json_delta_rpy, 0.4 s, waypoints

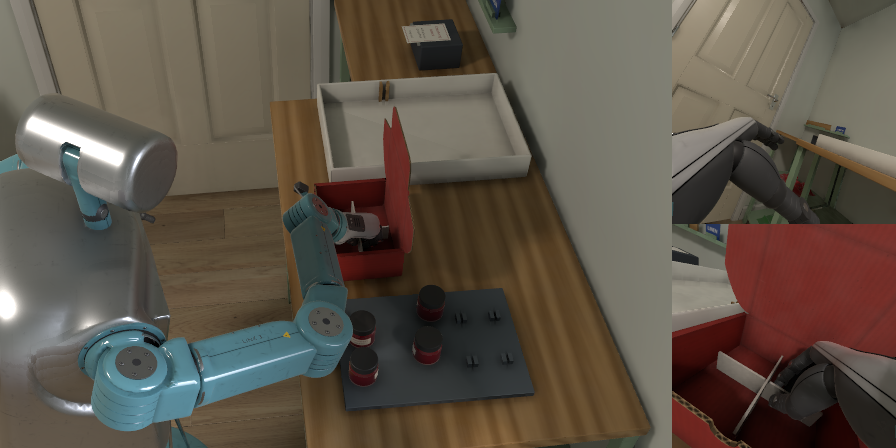R 594 124 820, 14 31 -94, 97 -21 7, 4, tips 16 37 124, 22 56 126, 5 55 126. L 229 480 748, 95 -25 -21, -32 -85 -42, 96, tips 15 12 123, 21 -106 124, 4 -106 125. Base. Camera 139 -880 2049, 25 63 -73, 93 -36 1

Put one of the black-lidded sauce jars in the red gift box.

{"right": {"position": {"x": 0.0, "y": 0.0, "z": 6.0}, "grip": 0.45, "thumb": {"thumb_x": -1.0, "thumb_y": -21.9, "thumb_z": 0.1}, "index": {"index_x": -1.0, "index_y": 22.1, "index_z": 0.0}, "middle": {"middle_x": 0.0, "middle_y": 20.0, "middle_z": 0.0}}, "left": {"position": {"x": -0.2, "y": 0.0, "z": 0.1}}, "base": {"forward": 0.2, "left": -0.1, "turn_left": 0.0}}
